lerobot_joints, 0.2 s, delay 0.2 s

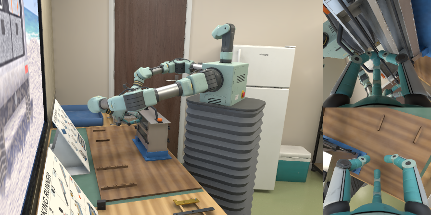R joints 95 3 -108 64 138 -60 117, 576 132 183, 0 50 -87, 64 -66 -38, 38, tips 0 -27 146, 23 14 146, -24 14 146. L joints 68 57 -80 72 -89 139 15, 382 302 193, -60 -72 -36, 24 27 -93, 2, tips 0 12 146, 6 -5 146, -6 -4 146. Torso joints 451. Base. Camera -476 1491 611, 50 -83 -23, -85 -52 4
{"right_j1.pos": 95.1, "right_j2.pos": 2.8, "right_j3.pos": -108.0, "right_j4.pos": 64.2, "right_j5.pos": 138.0, "right_j6.pos": -60.4, "right_j7.pos": 116.6, "right_grip.pos": 27, "right_thumb_x.pos": 0.0, "right_thumb_y.pos": -26.8, "right_thumb_z.pos": 146.2, "right_index_x.pos": 23.4, "right_index_y.pos": 13.6, "right_index_z.pos": 146.1, "right_middle_x.pos": -23.6, "right_middle_y.pos": 13.9, "right_middle_z.pos": 146.5, "left_j1.pos": 67.6, "left_j2.pos": 57.1, "left_j3.pos": -80.3, "left_j4.pos": 71.7, "left_j5.pos": -89.0, "left_j6.pos": 138.5, "left_j7.pos": 14.6, "left_grip.pos": 2, "left_thumb_x.pos": 0.0, "left_thumb_y.pos": 12.5, "left_thumb_z.pos": 146.4, "left_index_x.pos": 5.8, "left_index_y.pos": -4.7, "left_index_z.pos": 146.4, "left_middle_x.pos": -6.1, "left_middle_y.pos": -4.5, "left_middle_z.pos": 146.1, "t1.pos": 451.2, "forward.pos": 0.0, "left.pos": 0.0, "turn_left.pos": 0.0}

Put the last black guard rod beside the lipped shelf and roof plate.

{"right_j1.pos": 95.1, "right_j2.pos": 2.8, "right_j3.pos": -108.0, "right_j4.pos": 64.1, "right_j5.pos": 138.0, "right_j6.pos": -60.4, "right_j7.pos": 116.6, "right_grip.pos": 27, "right_thumb_x.pos": 0.0, "right_thumb_y.pos": -26.1, "right_thumb_z.pos": 146.0, "right_index_x.pos": 23.3, "right_index_y.pos": 13.6, "right_index_z.pos": 146.2, "right_middle_x.pos": -23.8, "right_middle_y.pos": 14.6, "right_middle_z.pos": 146.4, "left_j1.pos": 65.6, "left_j2.pos": 57.9, "left_j3.pos": -78.4, "left_j4.pos": 74.7, "left_j5.pos": -86.8, "left_j6.pos": 135.1, "left_j7.pos": 18.2, "left_grip.pos": 0, "left_thumb_x.pos": 0.0, "left_thumb_y.pos": 3.0, "left_thumb_z.pos": 141.8, "left_index_x.pos": -6.0, "left_index_y.pos": 2.9, "left_index_z.pos": 138.7, "left_middle_x.pos": 4.8, "left_middle_y.pos": 3.0, "left_middle_z.pos": 139.3, "t1.pos": 451.2, "forward.pos": 0.2, "left.pos": 0.1, "turn_left.pos": 0.0}
